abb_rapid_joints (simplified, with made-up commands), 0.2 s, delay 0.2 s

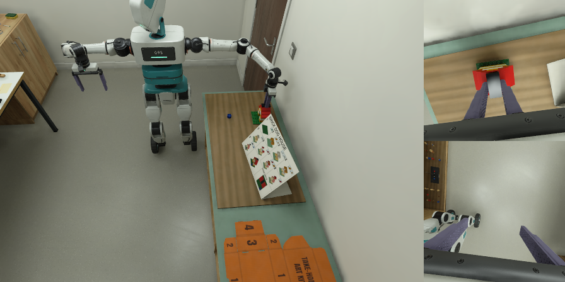R joints 68 88 -38 122 -74 115 -143, 304 -402 333, 0 0 -100, 0 -100 0, 128. L joints 35 90 -45 61 -85 82 57, 319 713 152, 0 0 -100, 100 -6 0, 31. Torso joints 389. Base. Camera 1556 174 1336, -62 8 -78, 9 100 3
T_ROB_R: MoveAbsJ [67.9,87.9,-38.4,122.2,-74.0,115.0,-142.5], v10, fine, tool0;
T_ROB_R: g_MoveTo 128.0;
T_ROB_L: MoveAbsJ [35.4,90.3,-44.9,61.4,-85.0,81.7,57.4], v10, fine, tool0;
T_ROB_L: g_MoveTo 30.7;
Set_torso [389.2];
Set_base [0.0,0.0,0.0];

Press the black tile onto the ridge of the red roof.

T_ROB_L: MoveAbsJ [35.2,90.1,-45.1,61.0,-84.8,81.3,57.1], v20, fine, tool0;
T_ROB_L: g_MoveTo 0.0;
